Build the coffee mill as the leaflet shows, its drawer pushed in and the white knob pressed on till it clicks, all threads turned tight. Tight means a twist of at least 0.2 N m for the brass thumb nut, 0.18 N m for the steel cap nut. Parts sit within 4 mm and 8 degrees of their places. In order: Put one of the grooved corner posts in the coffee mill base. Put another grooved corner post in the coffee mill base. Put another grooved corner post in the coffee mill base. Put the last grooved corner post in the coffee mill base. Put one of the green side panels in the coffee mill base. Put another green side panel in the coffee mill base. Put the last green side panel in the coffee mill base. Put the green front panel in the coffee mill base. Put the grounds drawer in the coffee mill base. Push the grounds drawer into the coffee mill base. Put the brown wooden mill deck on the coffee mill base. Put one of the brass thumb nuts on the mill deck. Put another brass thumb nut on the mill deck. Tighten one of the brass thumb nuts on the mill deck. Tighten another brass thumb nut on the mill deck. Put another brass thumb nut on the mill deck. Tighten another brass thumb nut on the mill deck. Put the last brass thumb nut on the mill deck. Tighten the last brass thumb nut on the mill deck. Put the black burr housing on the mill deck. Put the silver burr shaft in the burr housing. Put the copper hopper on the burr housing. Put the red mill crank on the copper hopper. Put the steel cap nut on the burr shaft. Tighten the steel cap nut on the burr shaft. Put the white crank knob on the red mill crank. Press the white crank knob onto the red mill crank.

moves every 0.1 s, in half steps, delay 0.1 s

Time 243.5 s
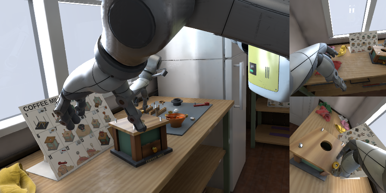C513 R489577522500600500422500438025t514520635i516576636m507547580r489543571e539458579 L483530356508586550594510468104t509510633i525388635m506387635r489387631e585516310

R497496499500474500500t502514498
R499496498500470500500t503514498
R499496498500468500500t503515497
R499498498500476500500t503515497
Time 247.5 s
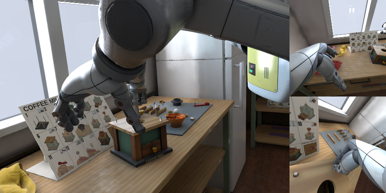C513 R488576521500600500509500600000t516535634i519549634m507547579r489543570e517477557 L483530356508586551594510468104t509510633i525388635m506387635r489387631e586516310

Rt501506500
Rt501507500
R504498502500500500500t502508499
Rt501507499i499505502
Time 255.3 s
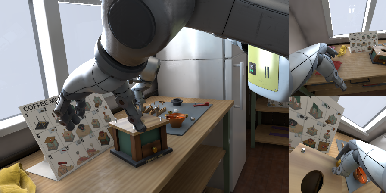C513 R488576521500600500455500589016t515527634i516572636m507547581r489543571e521472561 L483530356508586551594510468104t509510633i525388635m506387635r489387631e586516310

Rt501504500i501494499
Ri501493499
Rt501504500
Rt501504500i500501500
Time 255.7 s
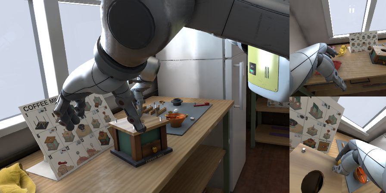C513 R488576521500600500455500589009t515531634i517565635m507547581r489543571e521472561 L483530356508586551594510468104t509510633i525388635m506387635r489387631e586516310

Rt501504500
Rt501504500
Rt500504500i499501500
Rt500504500
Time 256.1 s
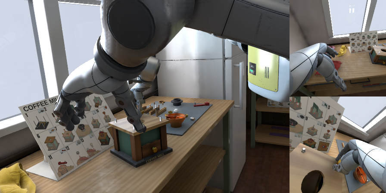C513 R488576521500600500455500589004t516536634i517567635m507547581r489543571e521472561 L483530356508586551594510468104t509510633i525388635m506387635r489387631e586516310

Rt501504500
Rt501504500i500501500
Rt501503500
Rt501503500
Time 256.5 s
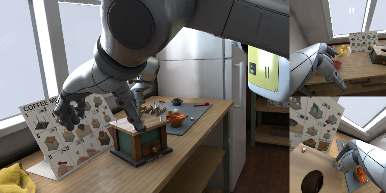C513 R488576521500600500454500589000t517541634i517567635m507547581r489543571e521472561 L483530356508586551594510468104t509510633i525388635m506387635r489387631e586516310

Rt501503500i500501500
Rt501503500
Rt500500499i500499500
Rt501504498i501495499m500500498r500500499
Rt502509497i501490497m500500496r500500497
Rt501510497i502490497
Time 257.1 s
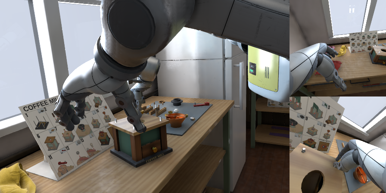C513 R488576521500600500455500589000t518545633i517565635m507547579r489543571e521472561 L483530356508586551594510468104t509510633i525388635m506387635r489387631e586516310

R502498503500528500500t500504499i500496499m500500497r500500497
R503498505500574500500t500504498i500498499m500500497r500500497
R504500502500604500500t500506498i500496499m500500497r500500497
R506500501500612500500t500507497i500494498m500500497r500500497
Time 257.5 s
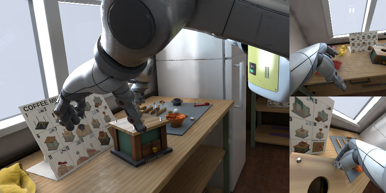C513 R487576521499600499488500599000t518548632i518561634m507547575r489543566e519474559 L483530356508586551594510468104t509510633i525388635m506387635r489387631e586516310

R510500501499612498500t500508497i500493497m500500497r500501497e486542490
R514498500499612498500t500508497i500493497m500500497r500501497
R516498499499588498500t500509497i500494498m500500497r500501497
R512498497499542498500t500509497m500500497r500501498
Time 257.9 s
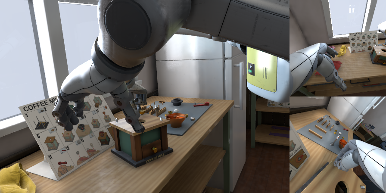C513 R487576522499600500564500577000t518548632i518560633m507548571r489544563e516483558 L482530356509586550594509468104t509510633i525388635m506387635r489387631e586516310

Rt500509496m500501497
Rt501510496r500502499
Rt500505498i499501500m500501497r500501498
Rt500499500i499506502m499500500r500501500
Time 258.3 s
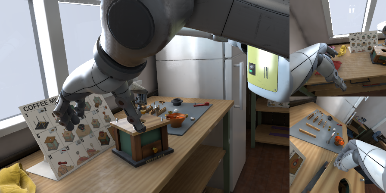C513 R487576521500600500571500570000t518547633i518558633m507549568r489546561e516485558 L483530356508586551594510468104t509510633i525388635m506387635r489387631e586516310

R504498502500500500500m500499503r500499502
Rm500499505r500499504
hold
Rm500500503r500499502
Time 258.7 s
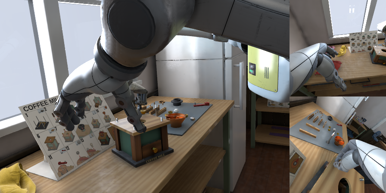C513 R487576521500600500571500571000t518545633i518559634m507548571r489545563e516485558 L483530356508586551594510468104t509510633i525388635m506387635r489387631e586516310

Rt500502500i499504501r500499501
Rt501503499i499502500r500499502
Rt501509498i500497499r500500501
Rt500510497i500496499m500500497r500501498
Rt500501500i499504501
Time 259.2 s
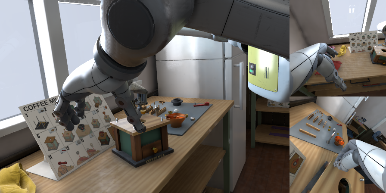C513 R487576521500600500571500570000t518547633i518559633m507548573r489544565e516485558 L483530356508586551594510468104t509510633i525388635m506387635r489387631e586516310

Ri499504501m500500498
Rm500500501
R510502501t499495500i499507502m500500502r500499502
R513504501t498486501i499513502m500499505r500499506
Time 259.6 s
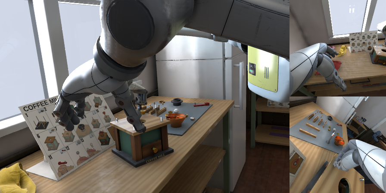C513 R487576521500600500571500570000t518545634i518559633m507548571r489545563e516485558 L483530356508586551594510468104t509510633i525388635m506387635r489387631e586516310

R513504501500498500500t497482500i498517502r500499506
R510502501499486498500t498486500i497520503r500499506
R511502502499446498500i496523504m499500502
R512502504500404500500i496525504m499500502
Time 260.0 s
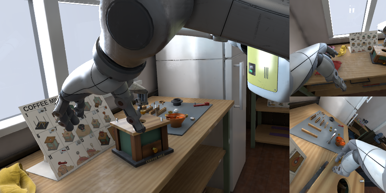C513 R487576521500600500564500577010t515528634i519560632m507547576r489544570e516484558 L483530356508586551594510468104t509510633i525388635m506387635r489387631e586516310

R512502504500384500500i496526504m500500502
R509500503500392500500i496518501m500500502e510462501
R502498503500434500500i500499500m500500502
Ri501490499m500500502
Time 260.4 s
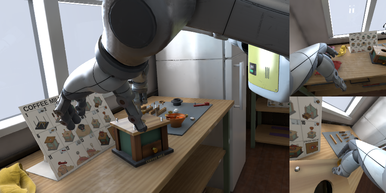C513 R489576521500600500493500600025t515526634i514587636m507547578r489543571e518477558 L483530356508586551594510468104t509510633i525388635m506387635r489387631e586516310

Ri502489499
R500500500500500500500
Rt500501500i500499500
Rt500503500i500497500
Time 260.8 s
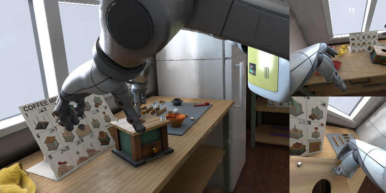C513 R488576521500600500489500599019t515526634i516577635m507546580r489543571e518476558 L483530356508586551594510468104t509510633i525388635m506387635r489387631e585516310

R504498502i500496500
Rt500504500
Rt501504500i500496500
Ri500496500
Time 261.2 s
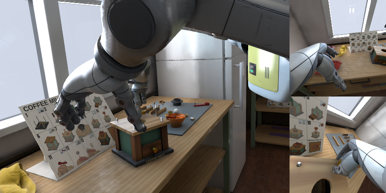C513 R488576521500600500489500599014t515530634i516573635m507546580r489543571e518476558 L483530356508586551594510468104t509510633i525388635m506387635r489387631e586516310

Rt501503500i500496500
Rt500503500i500496500
Rt500503500i500496500
Rt500503500i500496500
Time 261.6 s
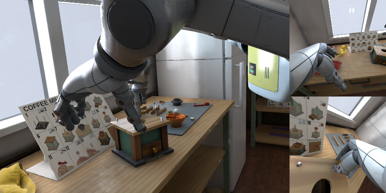C513 R488576521500600500490500599008t516534634i517569635m507547580r489543571e518476558 L483530356508586551594510468104t509510633i525388635m506387635r489387631e585516310

Rt500503500i500496500
Rt500503500i500496500
Rt501504500i501495500
Ri501495500
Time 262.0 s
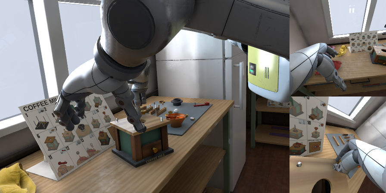C513 R488576521500600500490500599002t516537634i517564635m507547580r489543571e518476558 L483530356508586551594510468104t509510633i525388635m506387635r489387631e585516310

Rt501504500i501495500
Ri500495500
Rt500503500i500495500
Rt500503501
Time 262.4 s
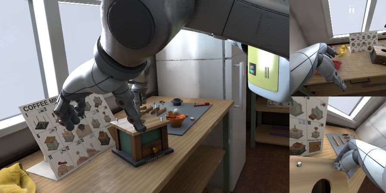C513 R488576521500600500490500599000t517542634i518558636m507547580r489543571e518476558 L483530356508586551594510468104t509510633i525388635m506387635r489387631e586516310

R502498503500510500500t500504500
R502500503500550500500t500501499i500497499
R501500502500590500500t500506498i501493498m500500499r500500499
R501500502500608500500i501494498m500500497r500500497
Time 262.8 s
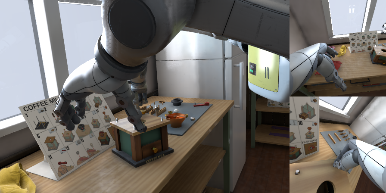C513 R489576521500600500515500599000t517542635i518556636m507547580r489543571e517477558 L483530356508586551594510468104t509510633i525388635m506387635r489387631e585516310

R501500502500612500500m500500497r500500497
R502500503500612500500t501505499m500500497r500500497e499538513
R504500502498612501500t501504499i500501500m500500499r500501499
R504498502498612501500t501504499m500500501r500500501
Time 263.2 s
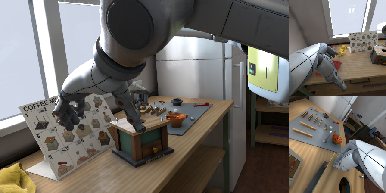C513 R488576521500600500583500555000t517541635i518553635m507547576r489543568e516486559 L483530356508586551594510468104t509510633i525388635m506387635r489387631e586516310

R502500503498610501500t501503499i500502501m500500503r500500503
R503500505498610501500
R505500504498612501500
R507500503498610501500e549506573
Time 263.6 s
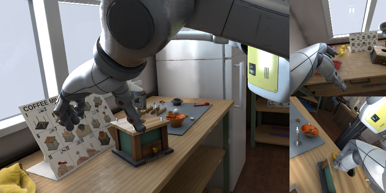C513 R488576521500600501597500476000t517540635i519553635m507547579r489544570e521492570 L483530356508586551594510468104t509510633i525388635m506387635r489387631e586516310

R507500503498600501500t501505498
R507500503498560501500i500501500
R504500502497522502500t501506498i500499499m500500499r500500499
Ri500498499m500500497r500500497
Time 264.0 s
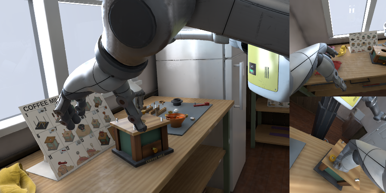C513 R488576521500600501567500426000t517541634i519554635m507547579r489544570e530493583 L483530356508586551594510468104t509510633i525388635m506387635r489387631e586516310

R503500501498498501500t501505499i500500499r500500498
Rm500500499
Rt501505499i500501500
Rt501504499i500502500m500500501
Rm500500501r500500501
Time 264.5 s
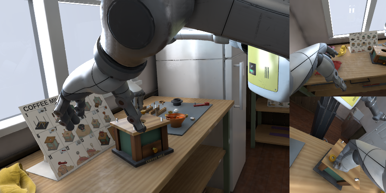C513 R488576521500600500568500426000t517541635i519554635m507547577r489544569e531493584 L483530356508586551594510468104t509510633i525388635m506387635r489387631e586516310

Rt501503499m500500501
Rm500500501r500500501
hold
hold
hold
hold
Ri500502500
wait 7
Ri500502500
hold
hold
hold
hold
R504498502500504500500
R504500502500518500500
R504500502500536500500
R504500502500548500500t501503498
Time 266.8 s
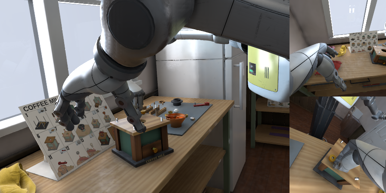C513 R488577521500600500563500423000t517541635i519553635m507547578r489544569e532493585 L483530356508586551594510468104t509510633i525388635m506387635r489387631e586516310

R504498502498556501500i500503500
R502498503498558501500t501504498i500502500m500500499r500500499
R501498502498560501500t501505499i500501500m500500498r500500498
R503498501500560500500t501505499m500500497r500501497
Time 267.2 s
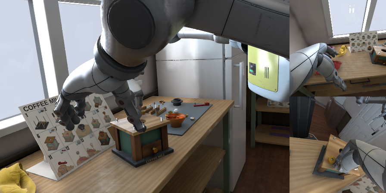C513 R488577521500600500529500404000t517540634i519553635m507547578r489544569e539491592 L483530356508586551594510468104t509510633i525388635m506387635r489387631e586516310

R503498501498556501500
R503498501498534501500m500501498
Rr500500499
Rt504521491i503485492
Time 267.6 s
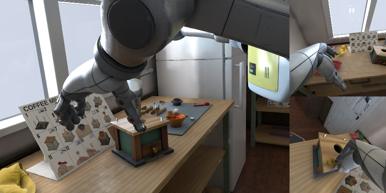C513 R488577521500600500493500400000t517540634i519553635m507547575r489545566e545489596 L483530356508586551594510468104t509510633i525388635m506387635r489387631e585516310

Rt508537481i507471481m500500499r500500499
Rt509541475i509466474m500500498r500501498
Rt506527485i506479486m500499500r499500500
Rt500499497i501507500m500499504r500499504
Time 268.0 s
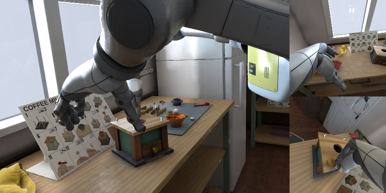C513 R488577521500600500493500400000t517543633i519552634m507548573r489545565e545489597 L483530356508586551594510468104t509510633i525388635m506387635r489387631e585516310

Rt496478501i498528503m500500506r500498507
Rt496475501i499529503m500500502
R504498502501502502500t496478502i498522502m500500502
Rt498492500i499506500m500500502
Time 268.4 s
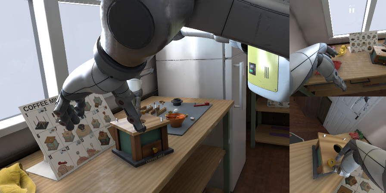C513 R488577521500600500493500400018t515527633i517576636m507547578r489543571e545489597 L483530356508586551594510468104t509510633i525388635m506387635r489387631e586516310

R501498502500500500500t500500501i499500500m500500503
R501498502t501503501i500498500
Rt501504500i500497499
hold
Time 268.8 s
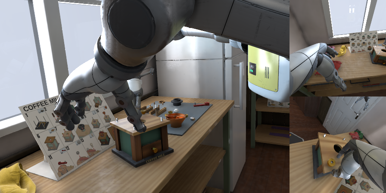C513 R488577521500600500492500400028t514520634i516582636m507547580r489543571e545489597 L483530356508586551594510468104t509510633i525388635m506387635r489387631e585516310

Ri500498500
Rt500501500
Ri500499500
Rt500501501i500498500
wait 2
Rt500498500i500502500
Rt499495500i499506500
Rt499493500i499507500
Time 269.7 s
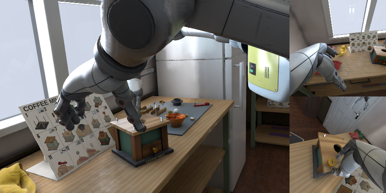C513 R488577521500600500492500400023t514523634i517578636m507547580r489543571e545489597 L483530356508586551594510468104t509510633i525388635m506387635r489387631e585516310

Rt499495500
hold
hold
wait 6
R503494501
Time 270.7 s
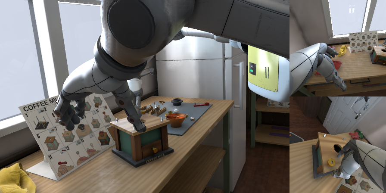C513 R488577521500600500492500400032t513517634i516585636m507547580r489543571e545489597 L483530356508586551594510468104t509510633i525388635m506387635r489387631e585516310

R502472503500498500500
R506450513500494500500
R522454543500474500500e523480513
R537474577500452500500e526494517
